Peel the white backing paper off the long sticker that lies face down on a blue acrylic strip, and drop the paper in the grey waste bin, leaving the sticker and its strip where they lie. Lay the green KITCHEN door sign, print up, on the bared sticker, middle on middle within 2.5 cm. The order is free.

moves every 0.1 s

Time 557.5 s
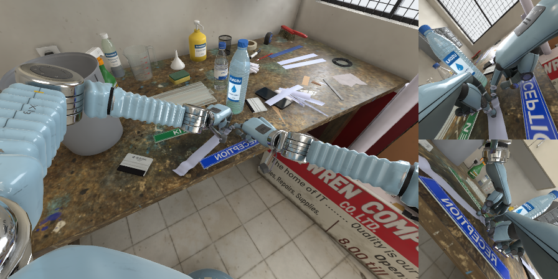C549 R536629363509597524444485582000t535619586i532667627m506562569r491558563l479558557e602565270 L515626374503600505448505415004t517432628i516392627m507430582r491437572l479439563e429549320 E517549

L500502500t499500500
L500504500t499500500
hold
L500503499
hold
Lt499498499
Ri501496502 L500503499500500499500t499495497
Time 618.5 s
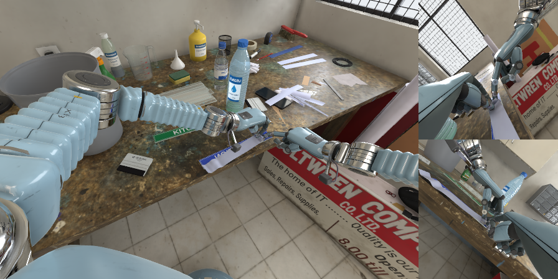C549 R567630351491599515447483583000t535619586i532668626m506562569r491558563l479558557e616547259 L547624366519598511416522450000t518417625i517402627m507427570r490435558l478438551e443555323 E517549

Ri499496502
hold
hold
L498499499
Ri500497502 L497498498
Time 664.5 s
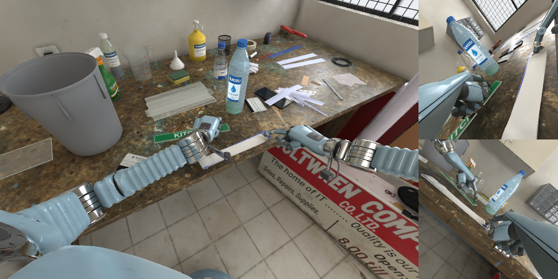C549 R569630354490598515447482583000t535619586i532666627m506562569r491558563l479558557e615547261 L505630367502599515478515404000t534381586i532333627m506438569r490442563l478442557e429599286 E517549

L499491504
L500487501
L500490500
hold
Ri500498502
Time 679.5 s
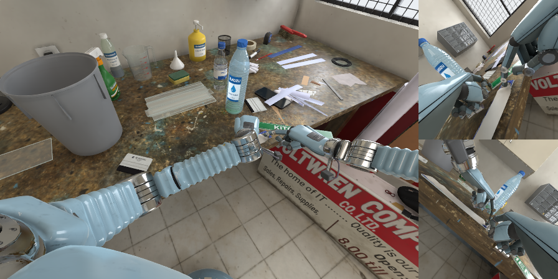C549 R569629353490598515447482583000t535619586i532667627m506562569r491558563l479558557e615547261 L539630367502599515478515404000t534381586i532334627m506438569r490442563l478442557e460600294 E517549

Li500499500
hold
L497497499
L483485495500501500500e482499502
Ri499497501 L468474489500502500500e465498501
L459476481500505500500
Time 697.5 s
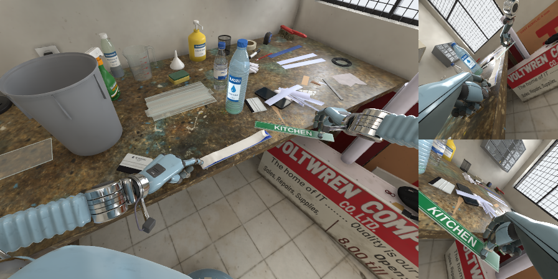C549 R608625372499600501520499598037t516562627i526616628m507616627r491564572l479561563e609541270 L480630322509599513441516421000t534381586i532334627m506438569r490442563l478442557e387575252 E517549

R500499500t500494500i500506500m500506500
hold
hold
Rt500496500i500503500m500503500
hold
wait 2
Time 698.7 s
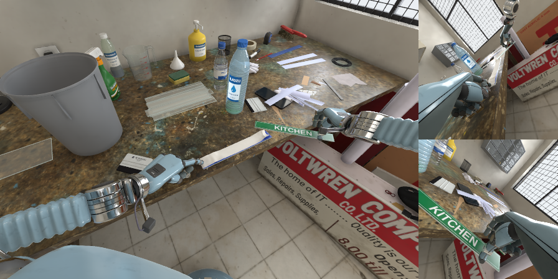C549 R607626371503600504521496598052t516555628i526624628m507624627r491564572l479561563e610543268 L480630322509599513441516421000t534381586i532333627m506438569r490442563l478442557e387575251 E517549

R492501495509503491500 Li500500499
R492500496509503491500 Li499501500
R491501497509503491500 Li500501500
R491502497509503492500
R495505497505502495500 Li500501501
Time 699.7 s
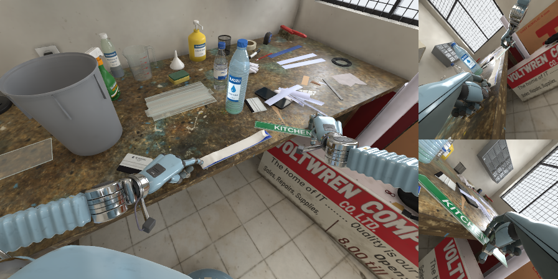C549 R603630370520596520524475594052t516555628i526624628m507624627r491564572l479561563e610560263 L480630322509599513441516421000t534381586i532333627m506438569r490442563l478442557e387575252 E517549

R500502499
R500501500
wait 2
Rt500501500
Rt500503500i500498500m500498500r500499499l501500499
R499499499t500506500i500496500m499496500r500499496l501500497 Li501500501
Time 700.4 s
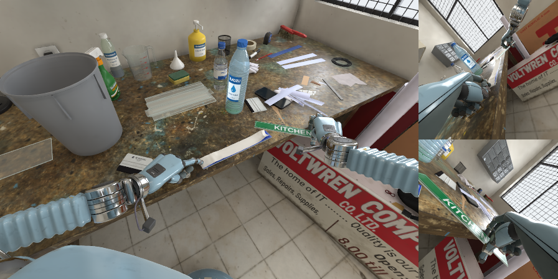C549 R603630370520596520524476594051t516556628i526623628m507624627r491563572l479561563e610560262 L480630322509599513441516421000t534381586i532333627m506438569r490442563l478442557e387575252 E517549

Rt500509500i499494500m499494500l501500496
Rt500508500i499495500m500494500r500500496l501500496
R501500500t500503499i500495500m500495500r500500503l500500503
Rt500498500i501499500m500499500 Li500501500
Rt500503499i500497499m500497499r499500500l500500501
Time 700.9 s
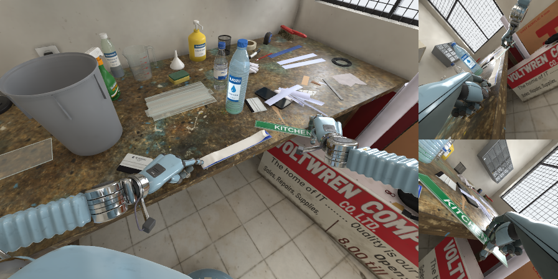C549 R603630369520596520524475594040t516561627i525618628m507618627r491563571l479561562e610560262 L480630322509599513441516421000t534381586i532333627m506438569r490442563l478442557e387575252 E517549

Rt500509499i499494499m500495499r500500496l501500496
Rt501512499i499493499m500493499
Rt501513498i499491499m500491498r500500496l501500496 Li499501500
Rm500490498r499500496l501500497
Rt501510498m500491498r499500496l501500497
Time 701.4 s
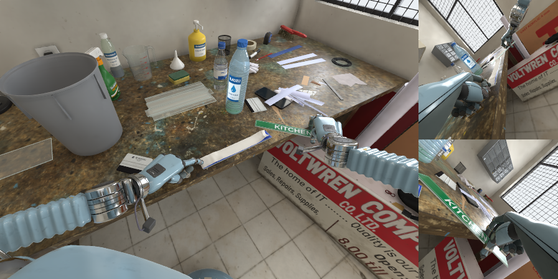C549 R603630369520596520524475594036t516565627i525617627m507618627r491562566l480561557e610560262 L480630322509599513441516421000t534381586i532333627m506438569r490442563l478442557e387575252 E517549

Rr500500496l500500497
Ri500490499r500500496l500500497
Rt500511499l500500497
Rr499501498l500501497
R500499500
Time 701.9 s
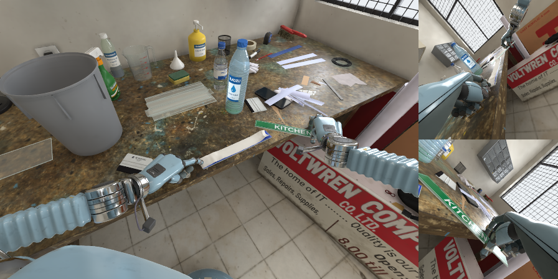C549 R603630369520596520524475594036t516565627i526617628m507618627r491562560l479561552e610560262 L480630322509599513441516421000t534381586i532333627m506438569r490442563l478442557e387575252 E517549

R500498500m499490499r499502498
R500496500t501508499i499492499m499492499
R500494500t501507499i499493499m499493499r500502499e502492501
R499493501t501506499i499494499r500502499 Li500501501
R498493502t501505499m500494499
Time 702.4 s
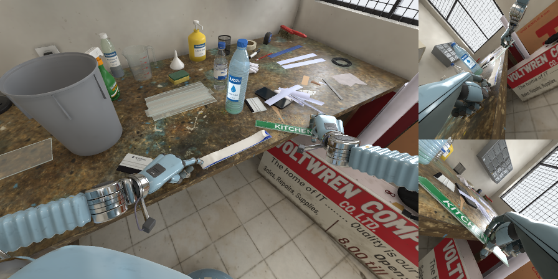C549 R603628370520596520524475594036t516564627i526617628m506617627r490564558l478562551e611558263 L480630322509599513441516421000t534381586i532333627m506438569r490442563l478442557e387575252 E517549

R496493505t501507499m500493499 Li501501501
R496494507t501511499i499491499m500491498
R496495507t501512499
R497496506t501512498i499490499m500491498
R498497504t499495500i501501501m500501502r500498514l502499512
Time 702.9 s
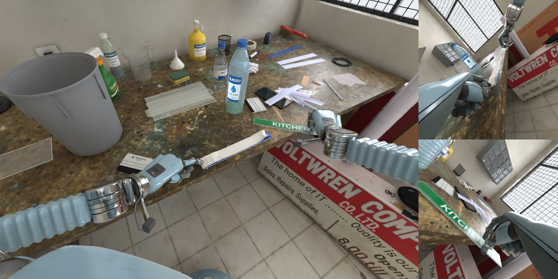C549 R601625373520596520524476594018t517574626i525608627m506609625r490565557l478562551e609556265 L480630322509599513441516421000t534381586i532333627m506438569r490442563l478442557e387575252 E517549

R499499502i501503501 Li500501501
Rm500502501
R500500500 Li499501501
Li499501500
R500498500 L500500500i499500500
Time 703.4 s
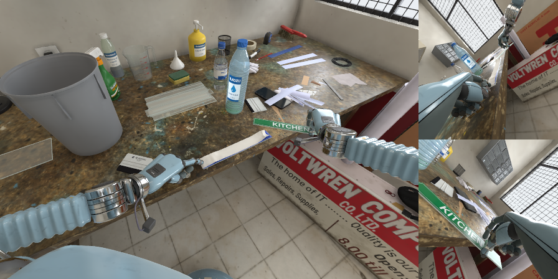C549 R601625374520596520524476594028t516567627i526611628m506611627r491563571l480561563e609556266 L480630322509599513441516421000t534381586i532333627m506438569r490442563l478442557e387575252 E517549

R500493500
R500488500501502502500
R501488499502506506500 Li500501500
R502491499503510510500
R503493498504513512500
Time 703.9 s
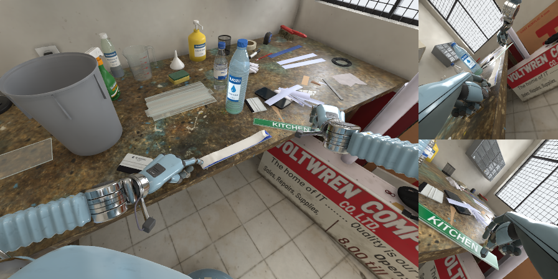C549 R601620373512597522537476590028t516566627i526611628m506611627r491563571l480561563e610555265 L480630322509599513441516421000t534381586i531333627m506438569r490442563l478442557e387575252 E517549

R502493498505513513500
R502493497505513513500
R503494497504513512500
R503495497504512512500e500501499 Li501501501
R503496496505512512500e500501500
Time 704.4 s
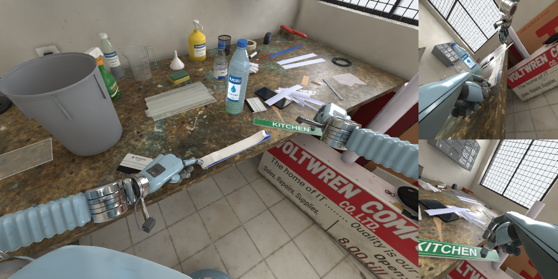C549 R602617372494595529563481575028t516566627i526611628m506611627r491563571l480561563e610557264 L480630322509599513441516421000t534381586i532333627m506438569r490442563l478442557e387575252 E517549

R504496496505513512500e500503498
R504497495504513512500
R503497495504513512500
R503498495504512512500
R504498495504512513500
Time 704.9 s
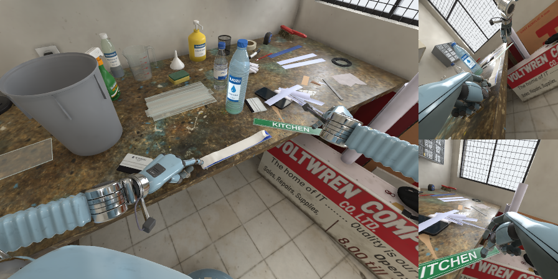C549 R603615370481590540582493556028t516566627i526611628m506611627r491563571l480561563e610560262 L480630322509599513441516421000t534381586i532333627m506438569r490442563l478442557e388575252 E517549

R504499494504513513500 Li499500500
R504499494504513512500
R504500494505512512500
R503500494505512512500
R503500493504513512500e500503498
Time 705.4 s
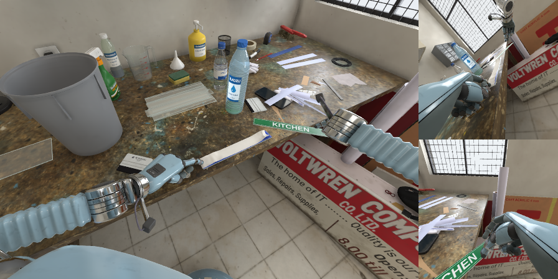C549 R605614367471580553593510535028t516566627i526611628m506611627r491563571l480561563e610563260 L480630322509599513441516421000t534381586i531333627m506438569r490442563l478442557e387575252 E517549

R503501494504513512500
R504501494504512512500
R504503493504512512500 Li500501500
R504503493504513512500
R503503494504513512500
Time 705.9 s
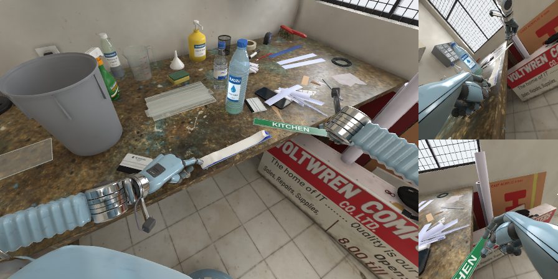C549 R607615365469569565595528516028t516566627i526611628m506611627r491563571l480561563e609566259 L480630322509599513441516421000t534381586i531334627m506438569r490442563l478442557e387575252 E517549

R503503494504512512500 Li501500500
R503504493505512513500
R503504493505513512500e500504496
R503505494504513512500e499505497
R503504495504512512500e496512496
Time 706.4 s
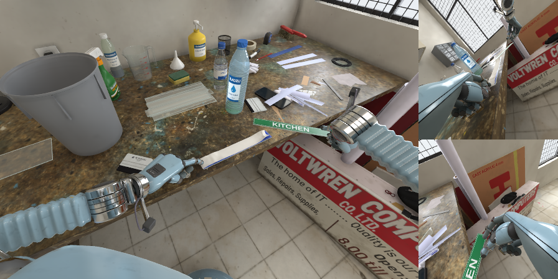C549 R609616362472554579586552495028t516566627i526611628m506611627r491563571l480561563e609570257 L480630322509599513441516421000t534381586i532333627m506438569r490442563l478442557e387575252 E517549

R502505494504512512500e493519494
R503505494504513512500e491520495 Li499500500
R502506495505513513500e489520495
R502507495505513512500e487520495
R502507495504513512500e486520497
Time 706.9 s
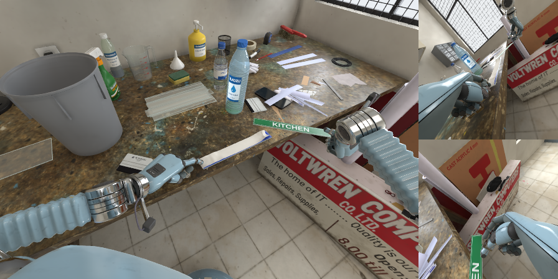C549 R610619359481542589568571481028t516566627i526611628m506611627r491563571l480561563e604580254 L480630322509599513441516421000t534381586i532333627m506438569r490442563l478442557e387575252 E517549

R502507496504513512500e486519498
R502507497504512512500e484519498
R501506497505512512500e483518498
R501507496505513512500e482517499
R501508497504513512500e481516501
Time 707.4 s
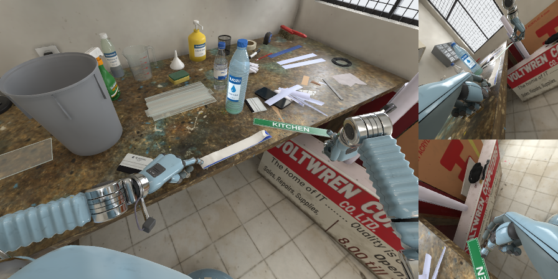C549 R612622358493532595546585475028t516566627i526611628m506611627r491563571l480561563e595590253 L480630322509599513441516421000t534381586i531333627m506438569r490442563l478442557e387575252 E517549

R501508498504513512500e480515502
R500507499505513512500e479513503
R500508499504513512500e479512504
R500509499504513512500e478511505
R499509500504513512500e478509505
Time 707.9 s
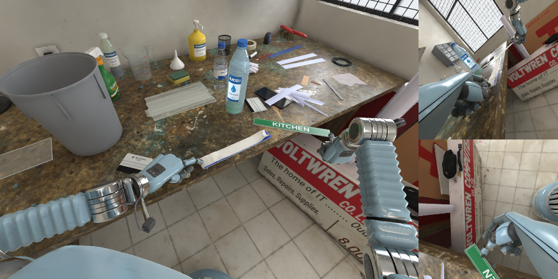C549 R613627357511524596515596475028t516566627i526611628m506611627r491563571l480561563e584597255 L480630322509599513441516421000t534381586i531333627m506438569r490442563l478442557e387575252 E517549

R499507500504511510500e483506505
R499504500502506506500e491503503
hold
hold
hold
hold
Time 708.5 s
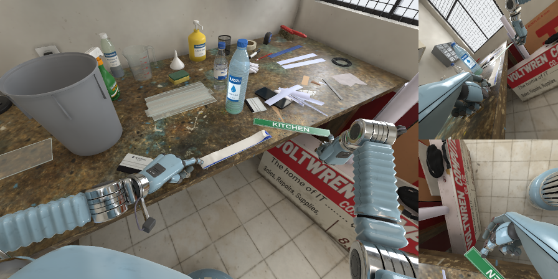C549 R613628357517523596506597476028t516566627i526611628m506611627r491563571l480561563e579599256 L480630322509599513441516421000t534381586i531333627m506438569r490442563l478442557e387575252 E517549

R502502505502504503500e492500507
R504504510503508507500e486498514
R503504515502507507500e488493518
R504502518501504504500e494489519
R504501517501502502500
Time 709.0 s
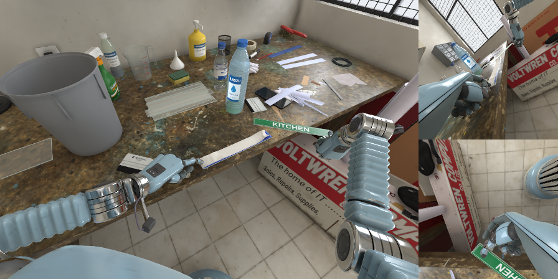C549 R615629363524521595496598480028t516566627i526611628m506611627r491563571l480561563e575596263 L480630322509599513441516421000t534381586i531333627m506438569r490442563l478442557e387575252 E517549

R503500515
R503499511
R503499507
R501500503
R500500501
